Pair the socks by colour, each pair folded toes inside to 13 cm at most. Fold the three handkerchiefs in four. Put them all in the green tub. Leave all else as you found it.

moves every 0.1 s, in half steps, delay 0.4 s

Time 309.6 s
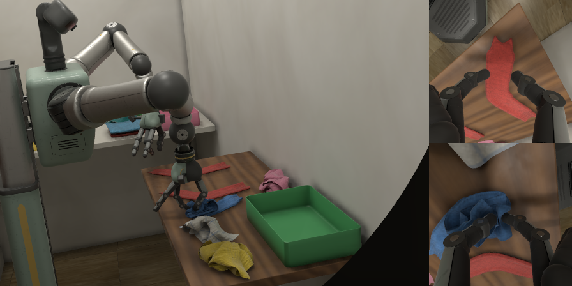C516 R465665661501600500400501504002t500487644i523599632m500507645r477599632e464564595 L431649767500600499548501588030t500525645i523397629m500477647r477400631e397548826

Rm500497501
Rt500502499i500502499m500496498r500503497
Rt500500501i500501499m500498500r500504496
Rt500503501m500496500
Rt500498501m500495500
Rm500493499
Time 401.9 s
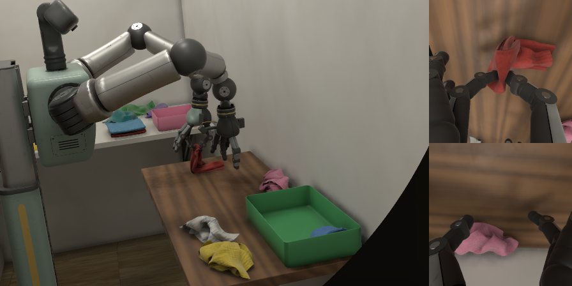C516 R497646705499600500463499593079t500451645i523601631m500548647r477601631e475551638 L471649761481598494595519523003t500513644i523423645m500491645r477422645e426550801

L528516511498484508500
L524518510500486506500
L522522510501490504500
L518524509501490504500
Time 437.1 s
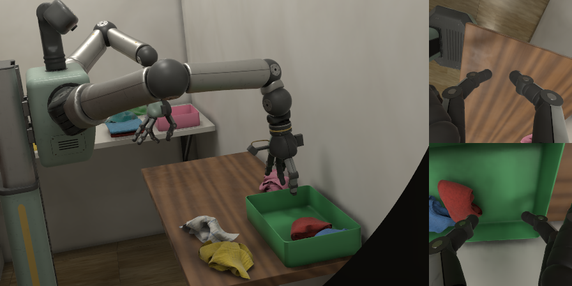C516 R534642632507600502475500597061t500459645i523599633m500538646r477601630e465558598 L437643780499600500589501545024t500522645i523398629m500480646r477400631e388546829

R486504585504498491500t500506500m500495500
R487504581504498493500t500505500m500495500
R489504576502498492500t500505500m500495500
R490504570502498492500t500505500m500495500
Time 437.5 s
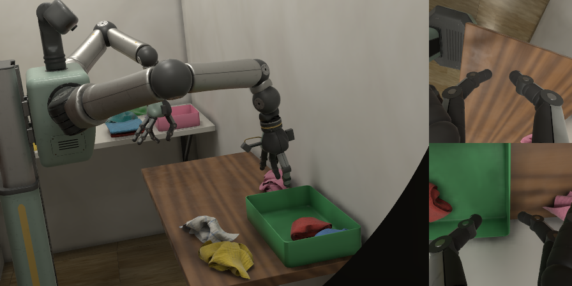C516 R532643651514599504473500596049t500465645i523599633m500531647r477603629e467557603 L437643780499600500589501545024t500522645i523398629m500480646r477400631e388546829

R488504561503498495500t500505500m500495500
R491502551503498495500t500505500m500495500
R492500539502498494500t500505500
R494500521t500503499m500496499r500499500
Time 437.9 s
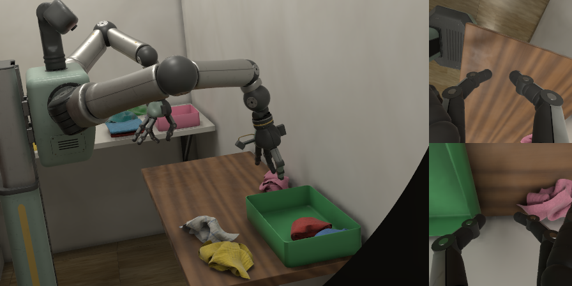C516 R530645670520598506471500596036t500471645i523599633m500525647r477603629e471558609 L437643781499600500589501545024t500522645i523398629m500480646r477400631e388546829

Rt500507498i500502498m500490497r500497503
Rt500501500i500504496m500499500r500501500
Rt500504499i500503497m500496499r500499501
Rt500499501i500506494m500505502r500501499
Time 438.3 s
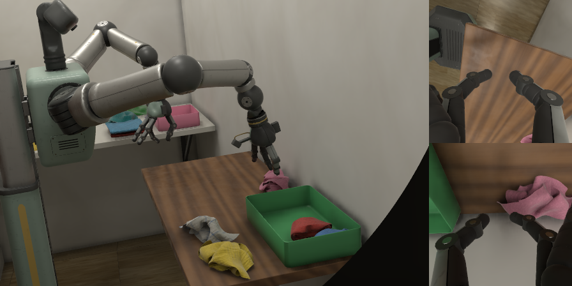C516 R529645678523597508470500595027t500476645i523599633m500520647r477602629e472558614 L437643781499600500589501545024t500522645i523398629m500480646r477400631e388546829

Rm500504501r500502498
Rt500499501
R501498498i500504496
hold
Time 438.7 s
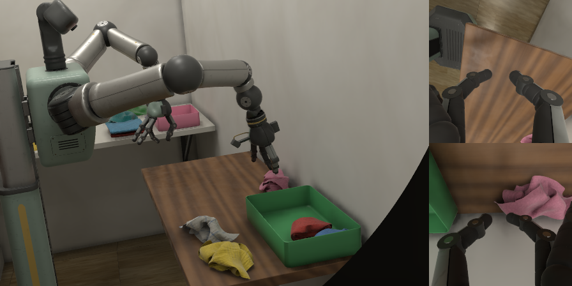C516 R529645678523597508470500595018t500479644i523598633m500515645r477600631e472558614 L437643781499600500589501545024t500522645i523398629m500480646r477400631e388546829

hold
hold
R507508498501498498500
R518518494501498496500r500502498
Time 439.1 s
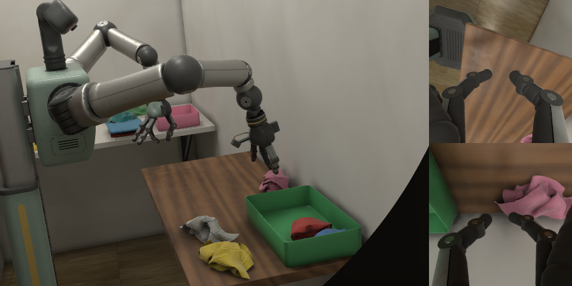C516 R529645678523597508470500595024t500478645i523599633m500520646r477601631e472558614 L437643781499600500589501545024t500522645i523398629m500480646r477400631e388546829

R527526492502498494500t500504499i500503497m500495499r500501499
R530532495502498494500t500502500i500504496m500499500r500502498e508516510
R526536496502496492500t500503499m500497499r500502498e508516510
R521536497500496492500t500501500m500501500r500503497
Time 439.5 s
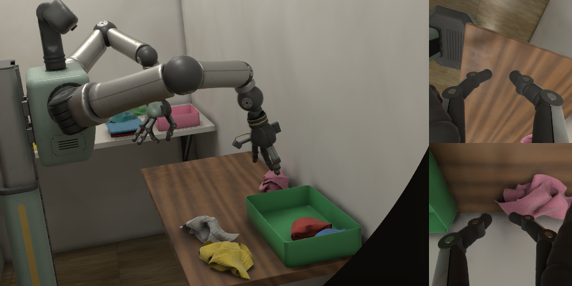C516 R531648678524597508469500595024t500478645i523598633m500520646r477601631e473560614 L437643781499600500589501545024t500522645i523398629m500480646r477400631e388546829

R515538500t500500501
R508538502t500499501m500501501
R505536503501500498500r500504496
R503532505
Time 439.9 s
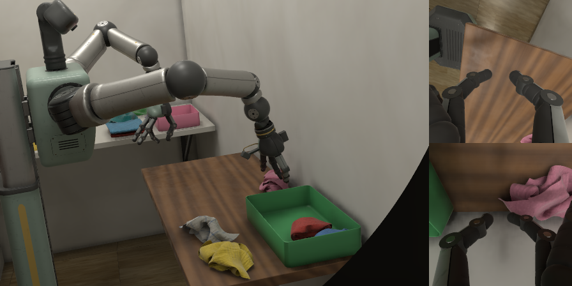C516 R537655677528595509467501594019t500481644i523598633m500517646r477600632e474563615 L437643781499600500589501545024t500522645i523398629m500480646r477400631e388546829

R499524504
R498518501
R498510501
R498502499
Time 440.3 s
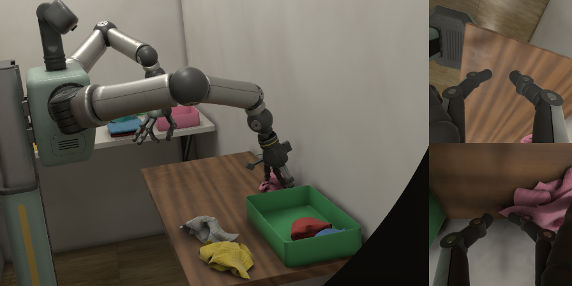C516 R539664678529595509467501594020t500480645i523598633m500518647r477600631e476568617 L437643781499600500589501545024t500522645i523398629m500480646r477400631e388546829

Ri500506495
Ri500506494
Ri500504496
Ri500503497
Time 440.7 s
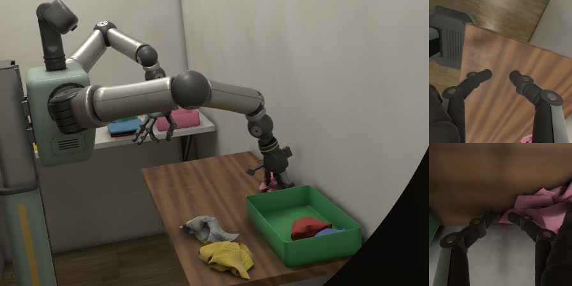C516 R539666679529595510467501594020t500480645i523598633m500518647r477600631e476569617 L437643781499600500589501545024t500522645i523398629m500480646r477400631e388546829

Ri500504496
Ri500504496
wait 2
R498500499
R498502499
hold
R500500500
R500500500
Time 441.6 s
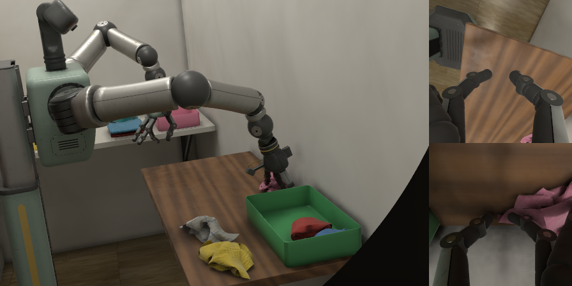C516 R539666679529595510467501594020t500480645i523600632m500518647r477600631e476569617 L437643781499600500589501545024t500522645i523398629m500480646r477400631e388546829

hold
R498502499i500504496
Rt500502500i500503497m500499500r500502498
Rt500505498i500502498m500494498
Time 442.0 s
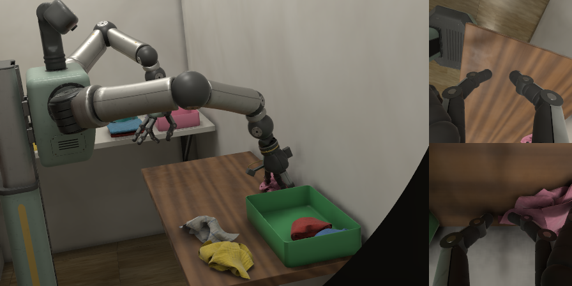C516 R539667679529595510467501594020t500480645i523600631m500518647r477600631e476569617 L437643781499600500589501545024t500522645i523398629m500480646r477400631e388546829

Rt500508497i500498501m500490496r500499501
Rt500509497i500495504m500488496r500495504
Rt500507498i500494505m500491497r500493505
R498500499t500503499i500495504m500497499r500493505
Rt500502500i500496503m500499500r500493505
R501502498i500496503m500500501r500493504
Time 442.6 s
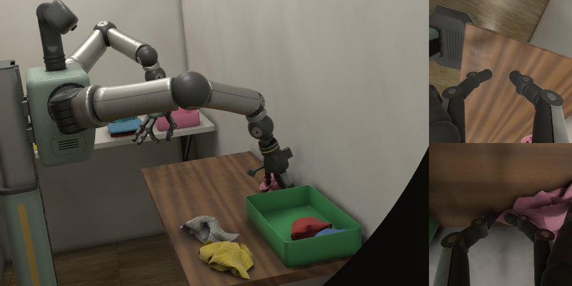C516 R539667679529595510467501594005t500486643i523596635m500509644r477598634e476570618 L437643781499600500589501545024t500522645i523398629m500480646r477400631e388546829

Rm500501501r500495503
Rt500500501i500497502m500502502r500498501
Rt500502500i500499501m500498500r500499501
Rt500504499i500498501m500494498r500497501
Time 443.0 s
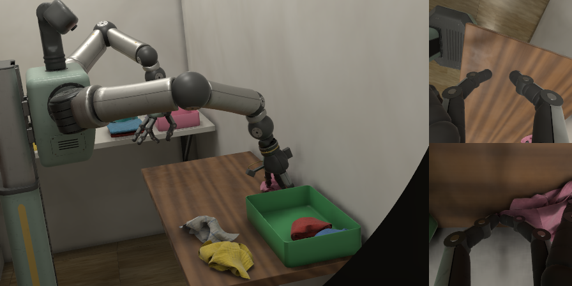C516 R539667679529595510467500594000t500489643i523594637m500506643r477589640e476570617 L436643781499600500589501545024t500522645i523398629m500480646r477400631e388546829

Rt500505499i500497502m500493497
Rt500505499m500494498r500497501
Ri500497502m500494498r500495502
R501504498t500505498i500497502
Rm500492497r500496502
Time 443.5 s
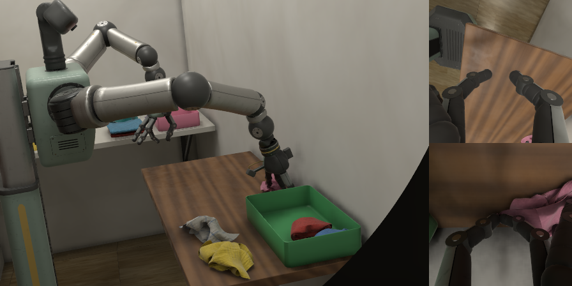C516 R539667679529595510467500594000t500491643i523592638m500505644r477583642e476570617 L437643781499600500589501545024t500522645i523398629m500480646r477400631e388546829

R499502498t500505498
Rr500498501
hold
R499504498t500506498
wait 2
R501498498
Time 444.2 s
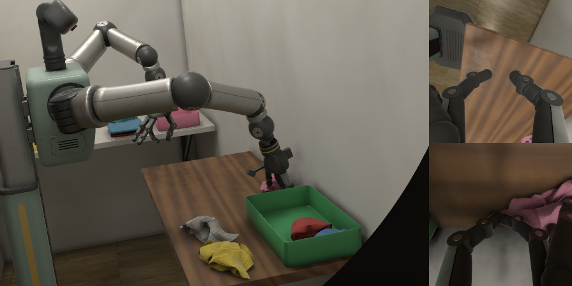C516 R539667679529595511467499594000t500492643i523591638m500505645r477578645e476570617 L436643781499600500589501545024t500522645i523398629m500480646r477400631e388546829

R499492498
R498484499
R496476501497500497500
R495470503t500503499m500495498
R493468504t500504499m500494498
R493466504t500498501i500516487m500502502r500525484
R493478502t500502501m500499502
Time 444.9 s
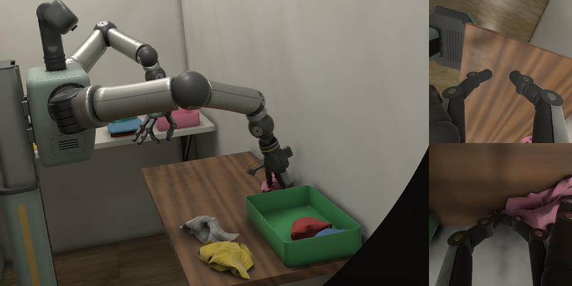C516 R539665679529595510467500594000t500492644i523587641m500505645r477578645e476568617 L437643781499600500589501545024t500522645i523398629m500480646r477400631e388546829

Rt500503501m500497501
Rt500502499i500508493m500496498r500506495
Rt500506498i500502498m500491496r500499501
R499498502t500504498i500502498m500493497
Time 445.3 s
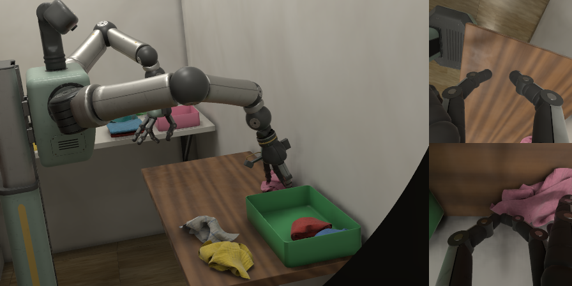C516 R538658680530595509467501594000t500491645i523594636m500507647r477596634e475566617 L437643781499600500589501545024t500522645i523398629m500480646r477400631e388546829

R499498504t500502499m500497499r500499500
R500500508502502501500t500497500i500507494m500504500r500502498
R502500509502504501500t500498500i500507494m500502500
R504502509t500497500m500503500
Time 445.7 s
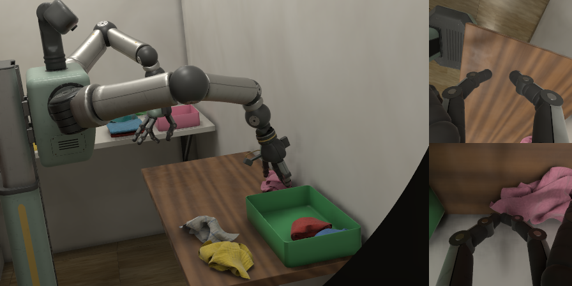C516 R538659680530595509467502594000t500492645i523596635m500506647r477601631e475566617 L437643781499600500589501545024t500522645i523398629m500480646r477400631e388546829

R504504507500502500500t500499500m500501500
R503506505502504501500t500497500i500504496m500504500
R501508502t500494500m500507500
R500514500t500491500m500509500
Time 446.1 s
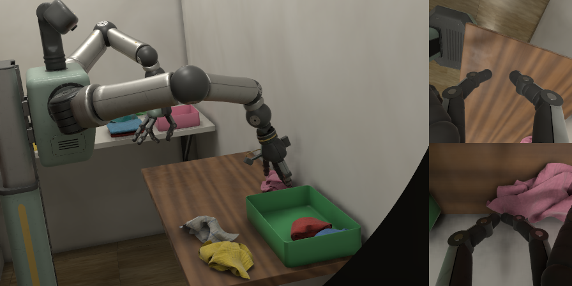C516 R539659682530595509469501595001t500490645i523600632m500508647r477602629e476566619 L437643781499600500589501545024t500522645i523398629m500480646r477400631e388546829

R500520500t500491500i500502498m500508500
R500522500
R500522500m500503500
R498514499m500502500
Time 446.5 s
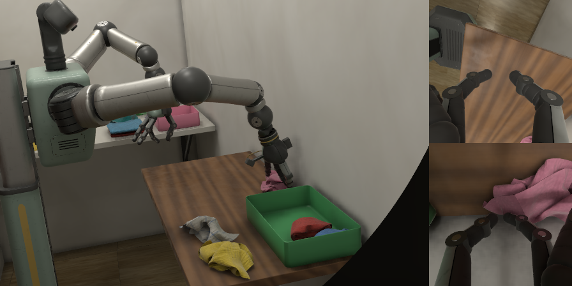C516 R540661683530595509470500595012t500485645i523600631m500514647r477602629e477568620 L437643781499600500589501545024t500522645i523398629m500480646r477400631e388546829

hold
R498500499
hold
Rm500501500
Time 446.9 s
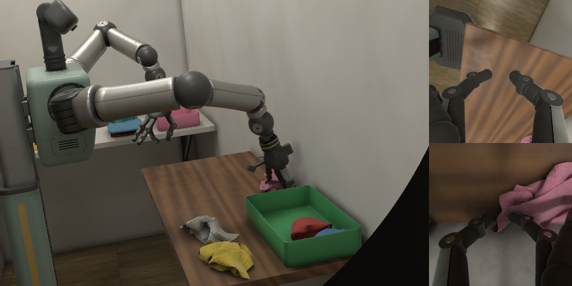C516 R540666683530595509470500595023t500479645i523599632m500519647r477602629e477570621 L437643781499600500589501545024t500522645i523398629m500480646r477400631e388546829

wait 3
R498500499
R498502499
hold
R500502500
hold
hold
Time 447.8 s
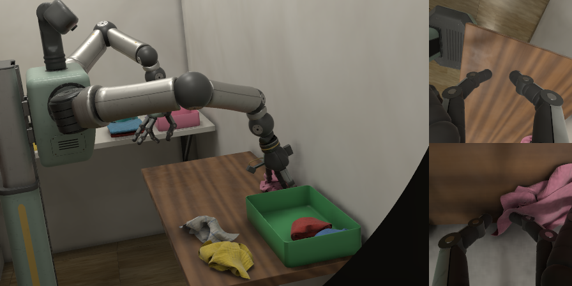C516 R540666683530595510470500595024t500478645i523599632m500520646r477602629e477571621 L437643781499600500589501545024t500522645i523398629m500480646r477400631e388546829

R498502499
Rt500501500m500499500
Rt500504499i500502498m500495499r500498502
Rt500508498i500499500m500490497r500495505
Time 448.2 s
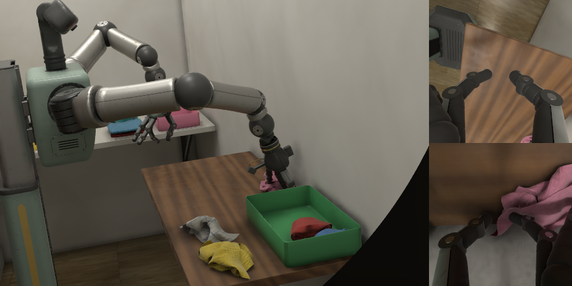C516 R540667683530595510470500595023t500479645i523599632m500520646r477602629e477571621 L437643781499600500589501545024t500522645i523398629m500480646r477400631e388546829

R500504500t500510496i500496503m500486495r500494505
Rt500507498i500495504m500491497r500494505
Rt500507498i500496503m500493498r500494505
R499500498t500505499i500497502m500495499r500494505
Rt500505499i500497502r500493505
R499502498i500497502m500495499
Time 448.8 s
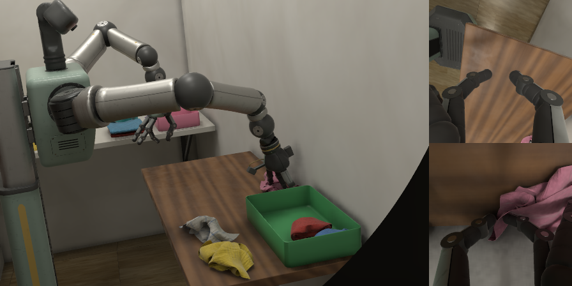C516 R541667683530595509470500595004t500486642i523593637m500508642r477597634e477571621 L437643781499600500589501545024t500522645i523398629m500480646r477400631e388546829

Rt500505499
R499504498t500504499m500497499r500497502
Rt500502500m500499500
Rt500505498m500495498
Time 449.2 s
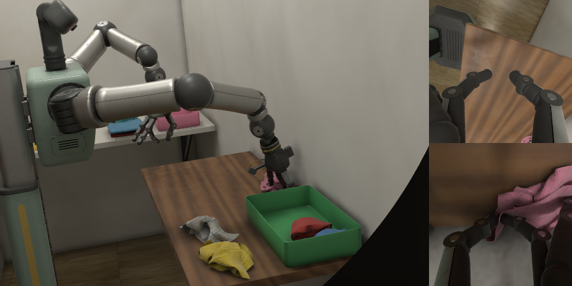C516 R540667683529595510470499595000t500489643i523591639m500506643r477589640e477571621 L436643781499600500589501545024t500522645i523398629m500480646r477400631e388546829

Rm500493498
Rt500506498
hold
R499504498m500493497r500501500
Rt500507498
Rm500492497r500501499
hold
R499504498
hold
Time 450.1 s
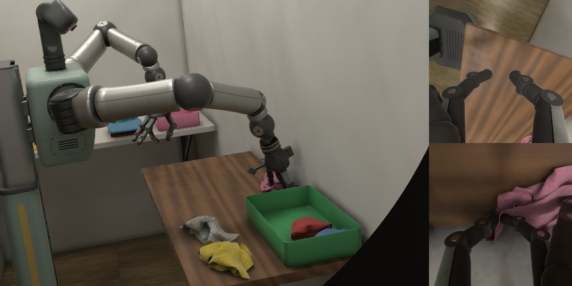C516 R540667683529595510470499595000t500489643i523590639m500507644r477588641e477571621 L436643781499600500589501545024t500522645i523398629m500480646r477400631e388546829

hold
hold
R499498498498500499500
R499494498
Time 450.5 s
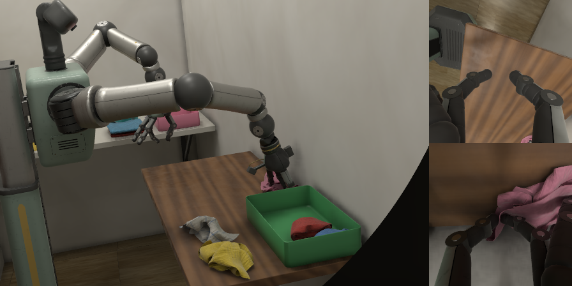C516 R540667683529595510470499595000t500490644i523590639m500507644r477584643e477571621 L436643781499600500589501545024t500522645i523398629m500480646r477400631e388546829

R498488499t500507497i500499501m500491496
R496484499t500506498m500493497
R494478500t500503499m500497499r500505497
R494476500t500502500i500502498m500499500r500507496
R493472502i500503498r500507495
R491470502498500499500r500506496
